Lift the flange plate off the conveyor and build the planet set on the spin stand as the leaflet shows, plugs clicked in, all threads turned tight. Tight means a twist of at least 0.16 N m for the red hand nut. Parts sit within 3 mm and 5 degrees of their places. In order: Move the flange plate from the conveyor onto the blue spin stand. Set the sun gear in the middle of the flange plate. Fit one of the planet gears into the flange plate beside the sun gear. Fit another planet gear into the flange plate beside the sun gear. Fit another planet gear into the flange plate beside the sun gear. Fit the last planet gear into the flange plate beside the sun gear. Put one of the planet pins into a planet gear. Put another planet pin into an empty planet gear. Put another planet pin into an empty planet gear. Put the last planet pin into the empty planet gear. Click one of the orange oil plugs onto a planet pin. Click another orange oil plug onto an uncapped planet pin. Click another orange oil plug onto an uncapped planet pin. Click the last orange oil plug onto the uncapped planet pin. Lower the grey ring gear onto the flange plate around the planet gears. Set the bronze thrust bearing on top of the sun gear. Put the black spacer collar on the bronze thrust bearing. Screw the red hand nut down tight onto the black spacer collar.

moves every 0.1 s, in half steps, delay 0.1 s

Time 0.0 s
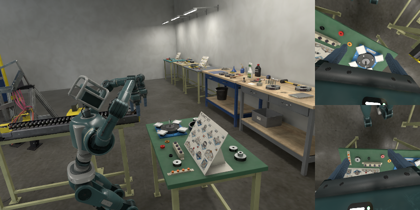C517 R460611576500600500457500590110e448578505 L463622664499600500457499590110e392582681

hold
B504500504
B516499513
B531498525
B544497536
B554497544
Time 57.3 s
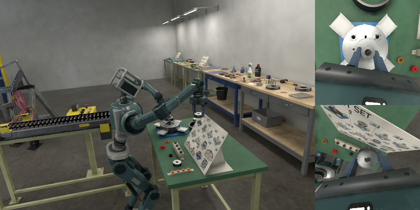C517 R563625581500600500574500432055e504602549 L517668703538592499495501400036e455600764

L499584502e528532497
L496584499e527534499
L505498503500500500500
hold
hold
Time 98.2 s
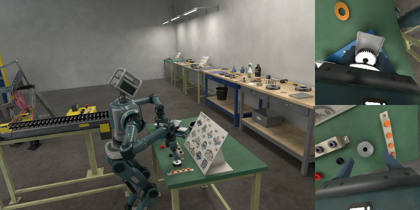C517 R519688561512599500506500400082e448652527 L499690676502600503417500556067e482636748

L487504481
hold
hold
L500500500500500500460
L500500500500500500460
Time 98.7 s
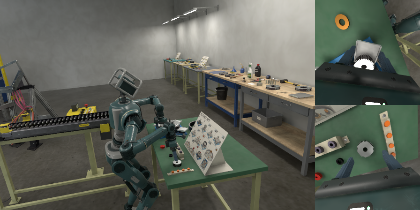C517 R519688562512599500506500400082e448652527 L498690673500600500418500557067e483637747

L500500500500500500460
L500500500500500500461
hold
hold
hold
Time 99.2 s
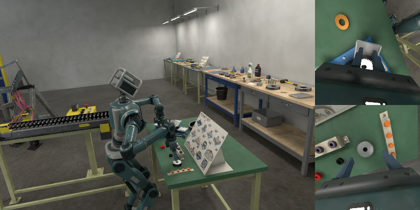C517 R519688562512599500506500400082e448652527 L498690673500600500418500557022e483637747

hold
L503500503
L513500517
L521500532
L524502537
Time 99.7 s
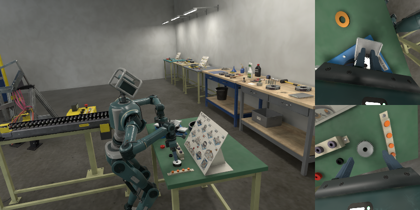C517 R519688561512599500506500400082e448652527 L499690676500600500418500557015e482637748

L525502535
L522502529
L516500523
L508500515
hold
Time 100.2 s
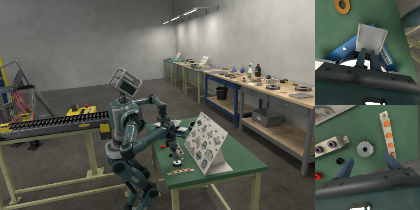C517 R519688561512599501506500400082e448652527 L503690682499600499418500557014e479638754

L507502513
hold
R503502503 L507500511
R508518508 L501498504
R513536511 L497490497
R515546511 L497470495
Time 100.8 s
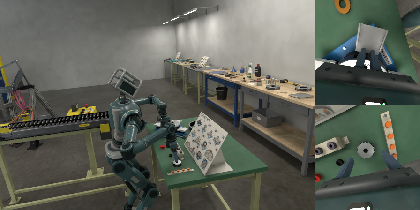C517 R520691562512599500507500400082e449651527 L503690682500600500418500557014e479638754

R512546507 L496452499500498500536
R505542505e504502501 L495444522500486500500
R500534502e496508501 L492444550500472500500
R500520500 L488446582500458500500
L484450605500444500500e429472576
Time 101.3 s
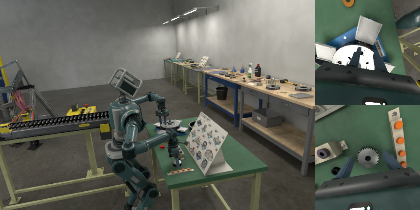C517 R522702564512599500506500400082e450651526 L502677689500600500410501544040e476632757

L481456620502436501500e415476580
L482458622502434501500e409482573
L480462625500434502500e405490564
L480468625500434502500e403496556
L481472627500434502500e404498545
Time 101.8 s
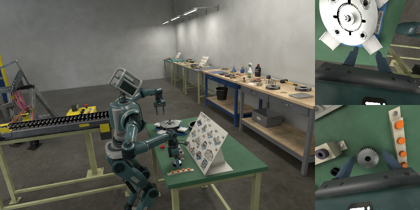C517 R522702564512599500506500400082e450650526 L496664725500600500402500479050e448626780

L481474629502432501500
L481478629502432501500
L481480629502432501500
L480484631502430501500
L479488629502430501500
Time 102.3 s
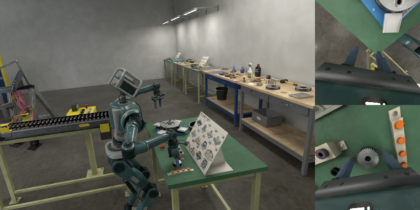C517 R522702564512599500506500400082e450651526 L491658756499600500430500429050e429627787

L482490622502434500500
L484492614502440500500
L486494592502452501500
L492496566502466501500
L496498534502484500500
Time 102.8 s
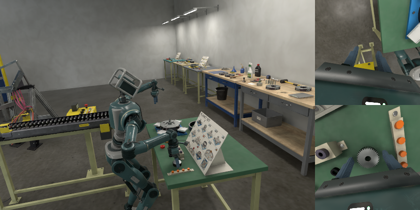C517 R522702564512599500506500400082e450651526 L486656785499600500477500403050e418630788

hold
L502500500500500500500
hold
hold
hold
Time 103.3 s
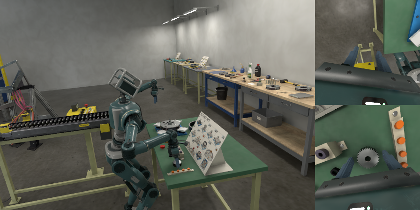C517 R522702564512599500506500400082e450650526 L486656788499600500481500402050e417630788

L500500500
R500500500500498502486
R500502498
R499502496500500500460
R498502499500502500460
R500500500500500500460
R500500500500500500490
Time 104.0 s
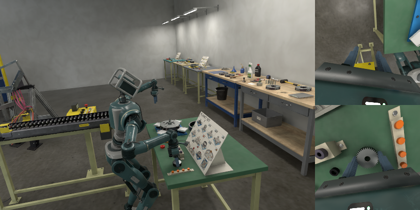C517 R522702563512599501507500400056e450650526 L486656788499600500481500402050e417630788

R500486500500500500490
R499462502500500500490
R496440516500496500500
R492430535500488500500e525496500
R488432557500472500500e537494501
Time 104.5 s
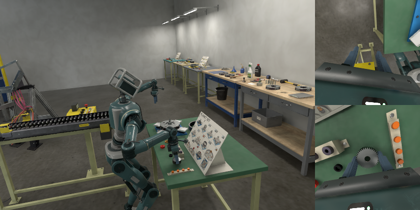C517 R521693565511599501509500400056e452650526 L486656788499600500481500402050e417630788

R485440578500450500500e547486498
R484452589500436500500e556478502 Le495492497
R484464589500432500500
R485470586500430500500
R484476584500430500500
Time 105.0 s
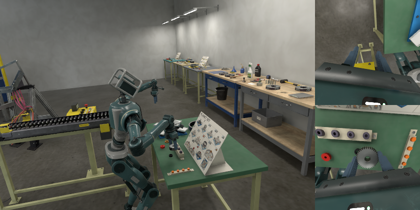C517 R517681585510599506551500414056e464645527 L486656788499600500481500402050e417629788

R485478586502430500500
R483480587502430500500
R483480593500430500500
R481482604500428500500e596436554
R479484613502430501500e599430572
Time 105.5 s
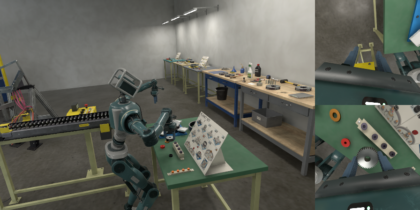C517 R513675608505599510593499464056e485633533 L486656788499600500481500402050e417629788

R477484621502434501500e601430590
R476486626502438500500e598434609
R476490626502444500500e587444622
R475492626502450501500e575456630
R475492626502456501500e561468635
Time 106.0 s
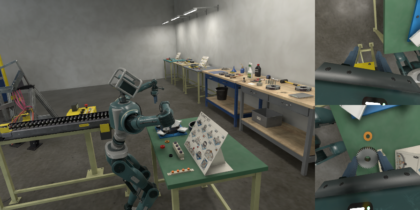C517 R507672640498599511597500523056e511615559 L486656788499600500481500402050e417628788

R475494628502460500500e548476638
R475496628502462500500e534484640
R476498626502466501500e521494637
R476500626502468501500e510500634
R476502626502468500500e499506632
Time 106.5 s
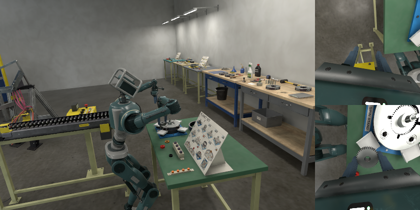C517 R500671674493599509582501558056e523610596 L486656788499600500481500402050e417629788

R476506626502470500500e488512629
R476512626502472501500e478520625
R478518625502472501500e471528619
R481528612504478499500e467530604
R485540588504486499500
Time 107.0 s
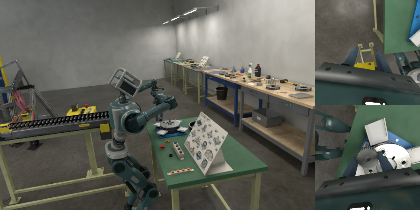C517 R494675707490599506562501578056e519614631 L486656788499600500481500402050e417628788

R492548558502494500500
R500550531
R503536512
R503516503
hold
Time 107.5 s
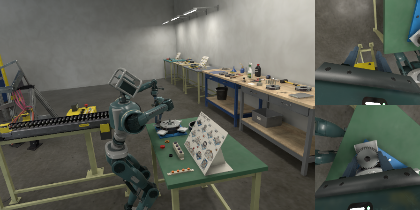C517 R491686721490599507557500582056e514622645 L486656788499600500481500402050e417628788

hold
hold
R501510498
R503524495
R510524491
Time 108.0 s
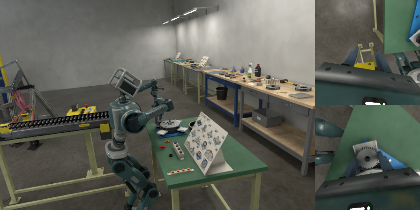C517 R492689721490599507557500582056e515623645 L486656788499600500481500402050e417628788

R517512487
R526508481
R528508480
R519508487
R509510494500500500511
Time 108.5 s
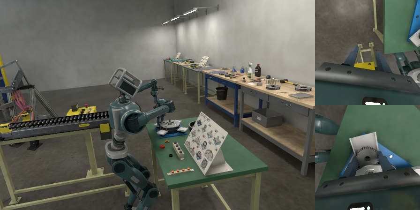C517 R496690717490599507557500582056e517624641 L486656788499600500481500402050e417628788

hold
hold
hold
R500498500500500498500
R495488503
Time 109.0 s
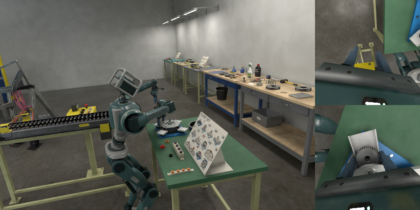C517 R497692717490599507557500582067e518625641 L486656788499600500481500402050e417628788

R486480510497500497500
R475488517494500493500
R466502521491500490500
R465508523493500487500
R468508521493500489500
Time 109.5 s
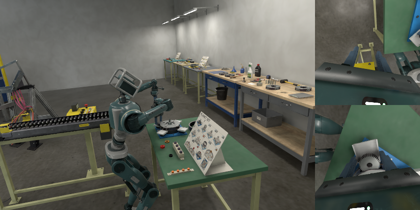C517 R491690721496600502557500582067e513622647 L486656788499600500481500402050e417628788

R482504511496500493500
R495502503
hold
R500500500500500502460
R498500500500500500460
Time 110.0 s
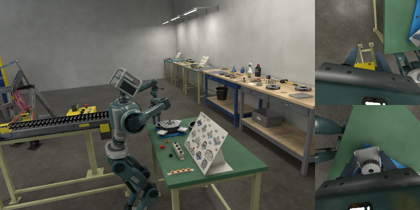C517 R488690723500600500557500582067e509621652 L486656788499600500481500402050e417628788

R500500500500500500460
R500500500500500500460
R500500500500500500468
hold
hold
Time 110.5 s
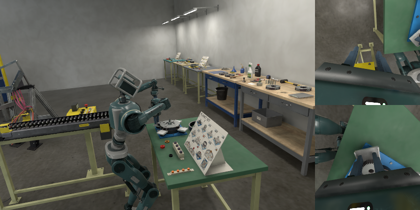C517 R488690723500600500557500582024e509621652 L486656788499600500481500402050e417628788

hold
R504500499
R516500490
R530500480
R537500476
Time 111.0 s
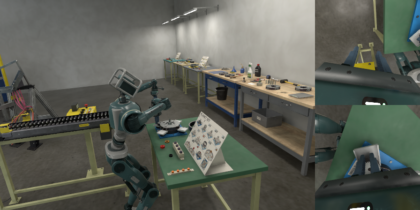C517 R490690722500600500557500582014e509621651 L486656788499600500481500402050e417628788

R535500477
R530500480
R521500484
R512500491
hold
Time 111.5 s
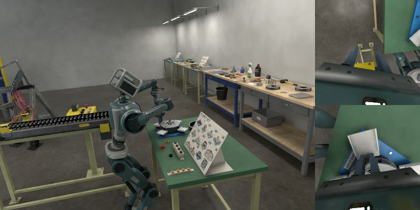C517 R497690717500600500556500583014e514621645 L486656788499600500481500402050e417628788

hold
hold
R497496503
R491490506
R489470507
R496454499500500500523
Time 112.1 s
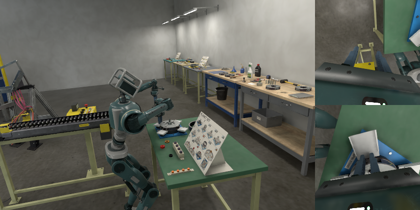C517 R496689717500600500557500583014e514621645 L486656788499600500481500402050e417628788

R507450478
R516456450
R527464419500498500500e532466422
R533472395
R538482381500498500500
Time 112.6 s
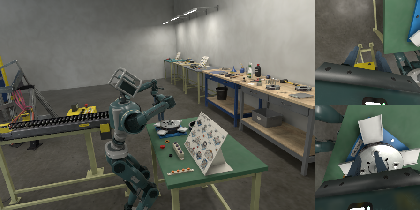C517 R500677704501600500556499583037e517613635 L486656788499600500481500402050e417628788

R538488375
R538494375498498500500
R540500374498496500500e508500370
R540504374
R538508373498498500500
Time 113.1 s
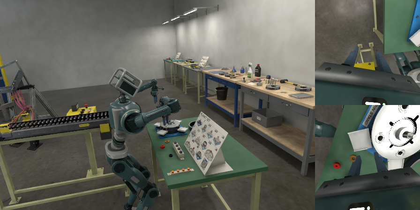C517 R510675671500600501554499584037e524611601 L486656788499600500481500402050e417628788

R539514372
R540518374498498499500e463528373
R538522381e454528384
R535526388498498500500
R530532406498498500500
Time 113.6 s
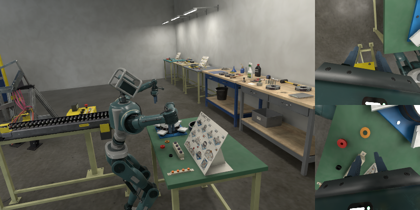C517 R521680635500600501553499585037e513620560 L486656788499600500481500402050e417629788

R521536429498498500500
R513540455
R509540477
R504526491
hold
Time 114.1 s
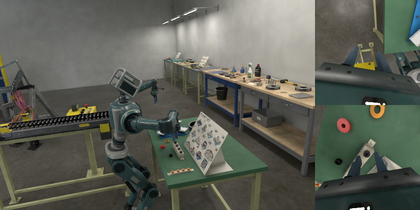C517 R524689624500600500552500586037e507626551 L486656788499600500481500402050e417629788

R500502500
hold
R500502500
R500514498
R499528496
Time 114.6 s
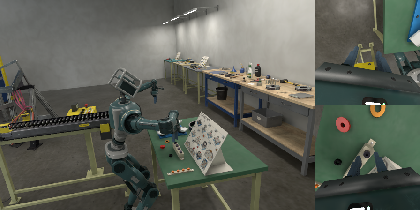C517 R524690624500600500552500586037e507627551 L486656788499600500481500402050e417629788

R500532498
R500526500
R500516500
R500506500500500500463
hold
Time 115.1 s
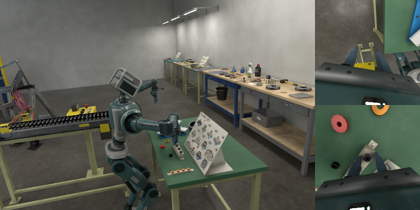C517 R524695623500600500552500586037e508629551 L486656788499600500481500402050e417628788

hold
hold
R500500500
R500480500
R500456502e496478499
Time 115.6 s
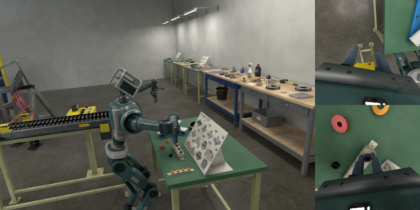C517 R524695623500600500552500586021e508629551 L486656788499600500481500402050e417629788

R500440506
R501436518
R505438550
R510444578
R511452598
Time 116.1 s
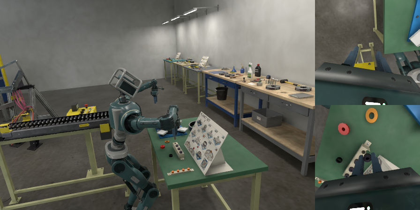C517 R524679630500600500552500585021e510622555 L486656788499600500481500402050e417628788

R511460609e545456602
R511466615
R512470619
R512476619
R514482618
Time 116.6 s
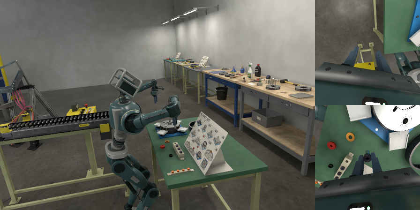C517 R528669661500600499552501585021e522612583 L486656788499600500481500402050e417629788

R513488614
R511496607
R510506588e495502586
R509514568502500500500e494506566
R507526542e498514540
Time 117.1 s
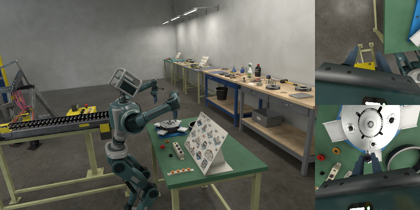C517 R531669690500600499552500585021e523612616 L486656788499600500481500402050e417628788

R505534521
R502524508
hold
hold
hold
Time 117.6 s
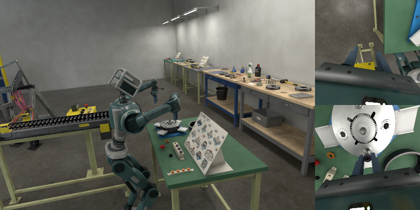C517 R532673693500600500552500585021e523614619 L486656788499600500481500402050e417629788

hold
hold
R502498500
hold
hold
R500500498
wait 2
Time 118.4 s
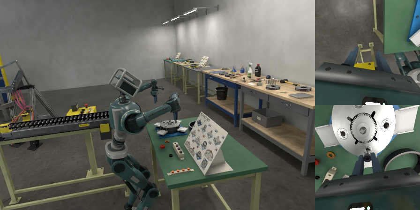C517 R532673693500600500552500585021e523614618 L486656788499600500481500402050e417629788

R502512500
R502526501
R500530502
R500528500
R500528498
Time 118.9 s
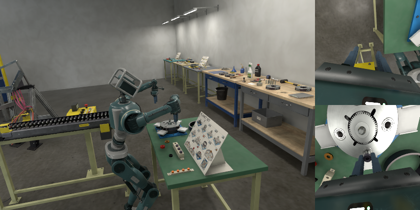C517 R532678693500600500552500585021e524616619 L486656788499600500481500402050e417629788

R502530500
R502530500
R500526500
R502514500
R502504500
